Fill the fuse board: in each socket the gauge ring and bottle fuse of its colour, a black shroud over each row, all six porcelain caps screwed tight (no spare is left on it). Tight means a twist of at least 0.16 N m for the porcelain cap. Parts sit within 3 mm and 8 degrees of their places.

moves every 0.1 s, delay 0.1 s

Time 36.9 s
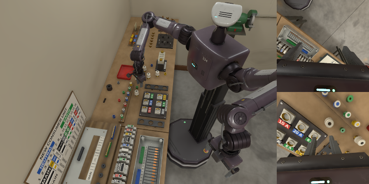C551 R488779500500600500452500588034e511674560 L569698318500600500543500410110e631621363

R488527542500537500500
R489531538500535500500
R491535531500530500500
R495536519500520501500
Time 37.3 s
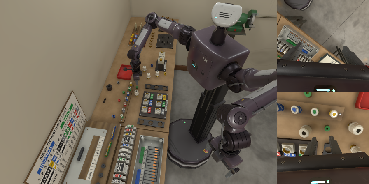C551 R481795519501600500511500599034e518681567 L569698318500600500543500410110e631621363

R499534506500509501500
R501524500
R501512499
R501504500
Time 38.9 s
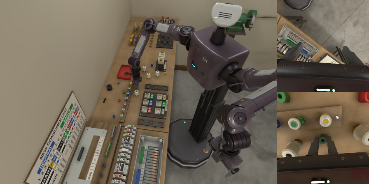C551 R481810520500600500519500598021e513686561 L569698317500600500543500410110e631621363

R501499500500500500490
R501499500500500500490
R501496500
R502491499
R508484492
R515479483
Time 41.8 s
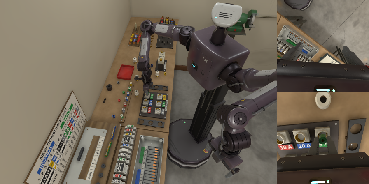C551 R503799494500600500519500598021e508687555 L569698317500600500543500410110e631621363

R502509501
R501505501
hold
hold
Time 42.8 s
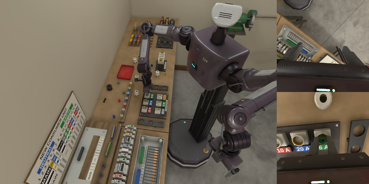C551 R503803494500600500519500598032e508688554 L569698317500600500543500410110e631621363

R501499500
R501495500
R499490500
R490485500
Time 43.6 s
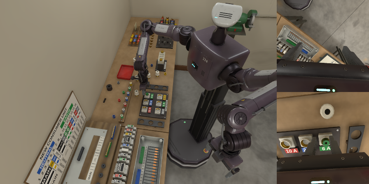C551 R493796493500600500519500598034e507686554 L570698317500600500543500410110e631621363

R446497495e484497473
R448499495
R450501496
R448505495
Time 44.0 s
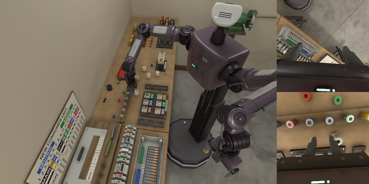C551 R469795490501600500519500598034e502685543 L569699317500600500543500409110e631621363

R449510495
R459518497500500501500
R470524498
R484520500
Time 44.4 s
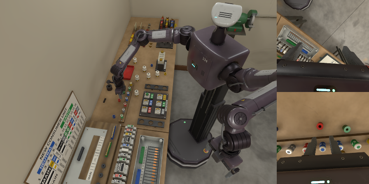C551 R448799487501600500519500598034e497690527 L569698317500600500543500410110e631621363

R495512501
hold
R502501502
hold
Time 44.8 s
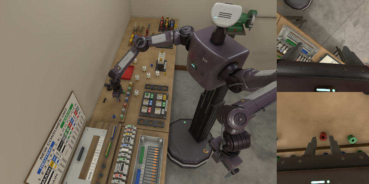C551 R444806486500600500519500598034e497695520 L569698317500600500543500409110e632621363

hold
R501501501
R501503501
R501507502
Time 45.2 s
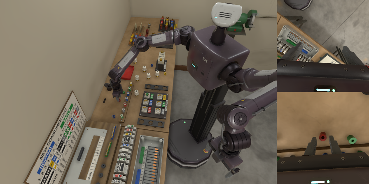C551 R444807486500600500519500598034e497695520 L569698317500600500543500410110e631621363

R501509502500500500479
R501507501
R501503500
R502501501
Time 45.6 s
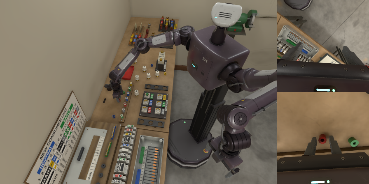C551 R443810487500600500519500598034e497697518 L569698317500600500543500410110e631621363

hold
R502500501500500500490
R501500501500500500490
R501498501
R502494501
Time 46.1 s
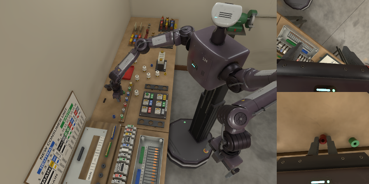C551 R443810487500600500519500598021e497697517 L569698317500600500543500410110e631621363

R504483500
R509469497
R520465491
R534469484e500479519
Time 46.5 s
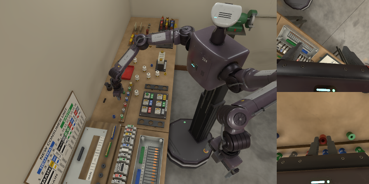C551 R448799484500600500519500598021e497690526 L569698317500600500543500410110e631621363

R544478478
R548487475
R548495474
R546499475
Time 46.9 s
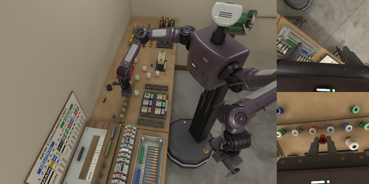C551 R465793476499600500519500598021e497686531 L570698317500600500543500410110e631621363

R547502475
R548503475
R546505477e497505485
R540508480
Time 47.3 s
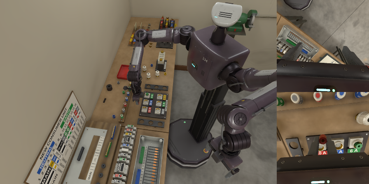C551 R486794465500600500519500598021e497688530 L569698317500600500543500409110e631621363

R529509486
R515508493
R506505498
R501502501
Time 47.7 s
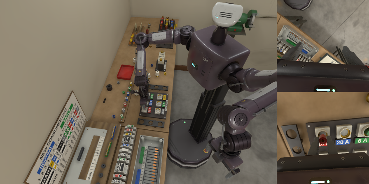C551 R496798459500600500519500598021e497691524 L569699317500600500543500410110e631621363

hold
hold
hold
R500501501
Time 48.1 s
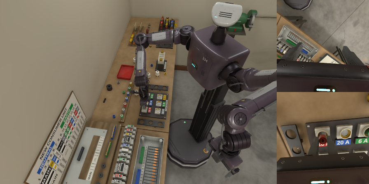C551 R496798460500600500519500598021e497692524 L569698317500600500543500409110e631621363

R499504502
R499508502
R500510502
R501508502
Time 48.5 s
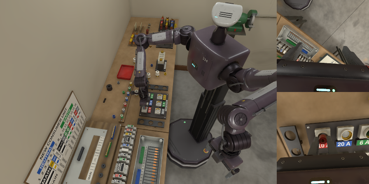C551 R496801460500600500519500598021e497693523 L569698317500600500543500410110e631621363

R501505501
hold
hold
hold
hold
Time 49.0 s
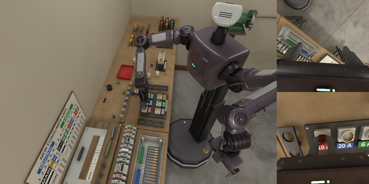C551 R496802460500600500519500598021e497694523 L569698317500600500543500410110e631621363

hold
R500500502
hold
hold
hold
R501500502500500500513
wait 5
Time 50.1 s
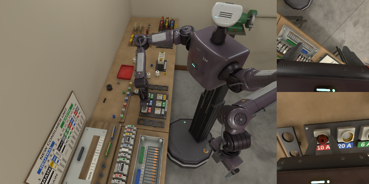C551 R496803460500600500519500598034e497694523 L569699317500600500543500410110e631621363

R500497501
R500494501
R497489504
R492484511
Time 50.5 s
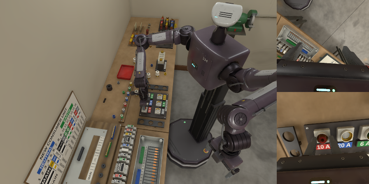C551 R496801460500600500519500598034e497693523 L569698317500600500543500409110e631621363

R484484521
R475489531
R469493537
R468496539
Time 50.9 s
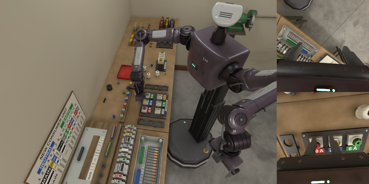C551 R487795470500600500519500598034e498689532 L569698317500600500543500410110e631621363

R468498538
R469499538e505492515
R469500538
R468501537
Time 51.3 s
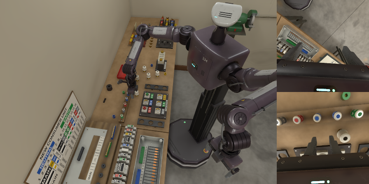C551 R470795488500600500519500598034e501685543 L569698317500600500543500410110e631621363

R469505538
R469509538
R473515533
R480521525
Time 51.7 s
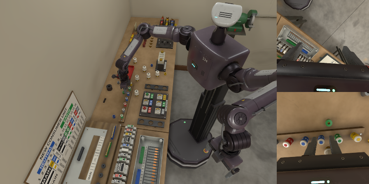C551 R457798502501600500519500598034e502686544 L569698317500600500543500410110e631621363

R487520516
R495514507
R500507502500500501500
hold
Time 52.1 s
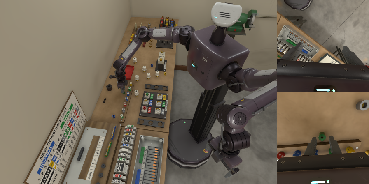C551 R452806508501600500519500598034e501690541 L569698317500600500543500409110e631621363

hold
hold
hold
hold
R501500500
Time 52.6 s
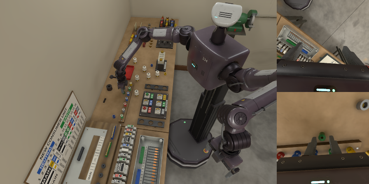C551 R452806508500600500519500598034e502690541 L569698317500600500543500410110e631621363

R501499499
hold
hold
hold
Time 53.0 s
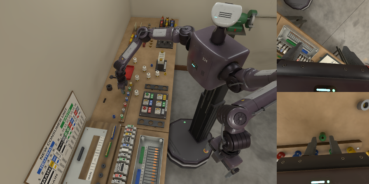C551 R452806507500600500519500598034e501691541 L569698317500600500543500410110e631621363

R501502500
R501504500
R502507500
R501508500500500500479
R501507500
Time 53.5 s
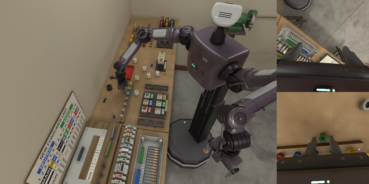C551 R452808507500600500519500598034e501692540 L569698317500600500543500410110e631621363

R501504500
R501501501
hold
R501500501500500500490
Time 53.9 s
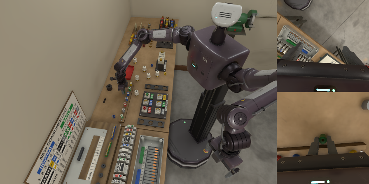C551 R452810507500600500519500598021e501693539 L569698317500600500543500410110e631621363

R501500500500500500490
R501499500
R501495500
R501489501
R504475499e501485508
R510464497e503478514
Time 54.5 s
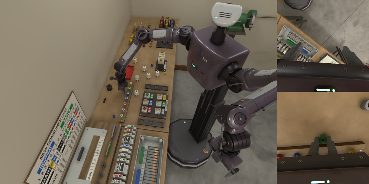C551 R452808507500600500519500598021e501692540 L569698317500600500543500410110e631621363

R521460491
R534463485
R542473479
R547486477
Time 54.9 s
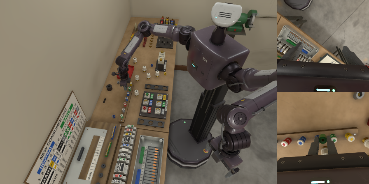C551 R463791502499600500519500598021e505682551 L569698318500600500543500410110e631621363

R550495475
R551501475
R550504475e496504493
R550505475e493504488
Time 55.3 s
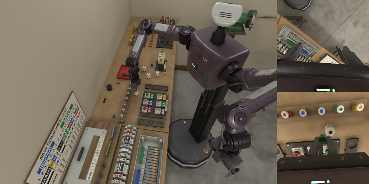C551 R482789493500600500519500598021e506683553 L569698317500600500543500410110e631621363

R551506475
R551506475
R550506475
R548508476
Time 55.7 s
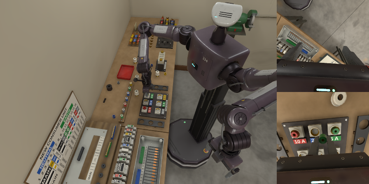C551 R507792481500600500519500598021e502687544 L569698317500600500543500410110e631621363

R542510480
R534511484
R522510491
R510508497e498505489
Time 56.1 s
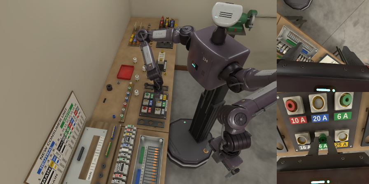C551 R523796473500600500519500598021e500693535 L569698317500600500543500410110e631621362

hold
hold
hold
hold
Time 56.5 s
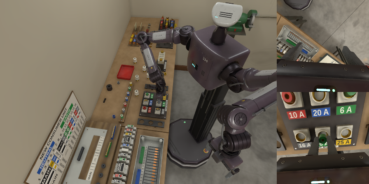C551 R525798472500600500519500598021e499694533 L569698317500600500543500410110e631621363

hold
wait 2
R500500502
hold
R501500502
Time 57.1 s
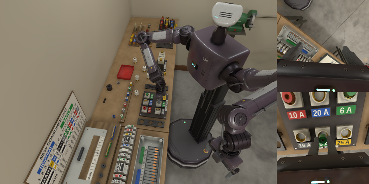C551 R525798472500600500519500598021e499694533 L569698317500600500543500410110e631621363

hold
hold
R501502501
R500505501
R500508502
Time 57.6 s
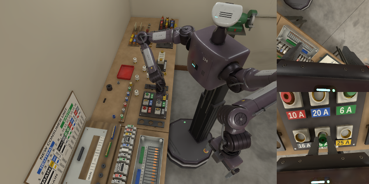C551 R525799472500600500519500598021e499695533 L569698317500600500543500410110e631621363

R501510502
R501508501
R500505501
hold
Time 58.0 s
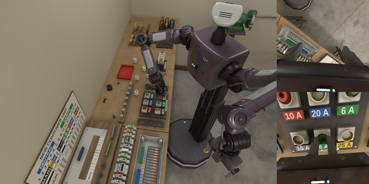C551 R525802472500600500519500598021e500696532 L569698317500600500543500410110e631621363

hold
R501500501
hold
R501500501500500500513
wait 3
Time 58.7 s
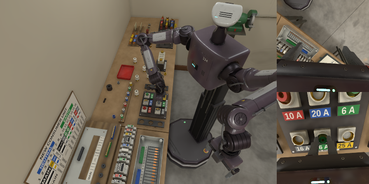C551 R525803472500600500519500598021e500697532 L569698317500600500543500410110e631621363

hold
hold
R500499501
R500495501
